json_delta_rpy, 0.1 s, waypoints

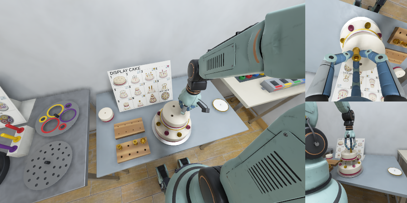R 292 -50 238, -1 0 -100, 26 97 0, 18, tips 0 -16 147, 15 9 147, -15 9 147. Base. Camera 43 191 746, 55 -15 -82, -27 -96 0

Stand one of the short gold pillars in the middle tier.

{"arm": {"position": {"x": 0.1, "y": 0.0, "z": -2.6}, "rotation": {"roll": -0.4, "pitch": -0.5, "yaw": 0.3}, "grip": 0.03, "thumb": {"thumb_x": 0.0, "thumb_y": 10.8, "thumb_z": -5.2}, "index": {"index_x": -14.7, "index_y": -8.2, "index_z": -7.9}, "middle": {"middle_x": 14.0, "middle_y": -8.2, "middle_z": -8.0}}, "base": {"forward": 0.5, "left": -0.3, "turn_left": 0.0}}
